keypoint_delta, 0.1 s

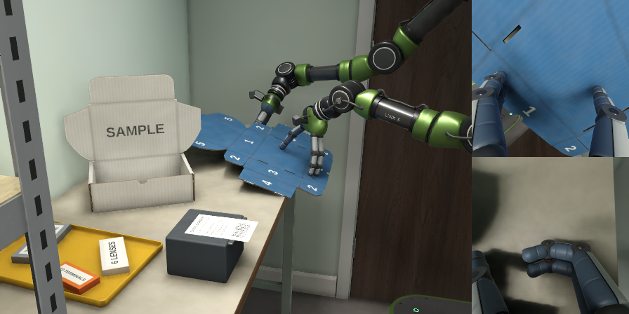R 62 484 1609, -47 88 -3, 20 13 97, 66, tips 0 -104 126, 12 -21 107, -12 -21 107. L 177 462 1292, -34 94 5, -49 -22 84, 126, tips 0 76 145, 12 -75 146, -12 -75 146. Base. Camera 1279, 0 33 94, 100 0 0

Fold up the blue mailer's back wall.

R499504469495495499497501488t500500501i500500501m500500501 L500503499500499501500500501t500498501i500500500m500502501 B500500500
